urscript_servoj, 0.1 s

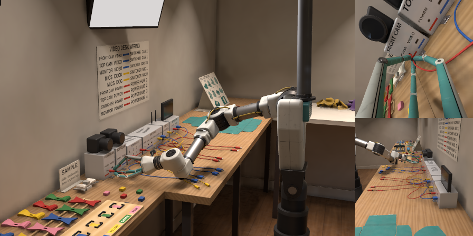R joints 76 16 -114 88 -6 -71 -66, 776 49 39, 95 2 -31, -31 0 -95, 6, tips 0 -15 201, 6 2 199, -6 2 200. Torso joints 341. Base. Camera -146 1704 717, 35 -91 -22, -93 -36 0
servoj([1.3245, 0.2876, -1.9828, 1.5380, -0.1031, -1.2460, -1.1487])
rq_move(247)
set_thumb([0.000, -0.015, 0.201])
set_index([0.006, 0.002, 0.199])
set_middle([-0.006, 0.002, 0.200])
set_torso([0.341])
set_base([0.000, 0.000, 0.0000])

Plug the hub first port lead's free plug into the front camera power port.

servoj([1.3267, 0.3113, -1.9977, 1.5308, -0.1485, -1.1795, -1.1362])
rq_move(255)
set_thumb([0.000, -0.009, 0.199])
set_index([0.002, -0.002, 0.198])
set_middle([-0.003, -0.003, 0.198])
set_base([0.000, 0.000, 0.0001])
